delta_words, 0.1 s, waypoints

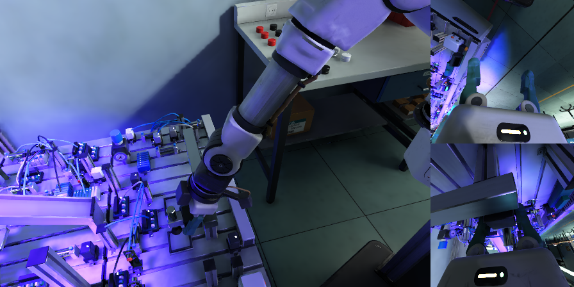R -79 478 285, -42 91 -7, 22 2 -98, 38. L 217 305 42, 0 100 0, 56 0 -83, 72. Camera 1338, -3 69 72, 100 5 0

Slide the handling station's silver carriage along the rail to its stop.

R near 2 tipnear 1 ccw 1 tipright 1 open 28 L right 1 tipaway 0
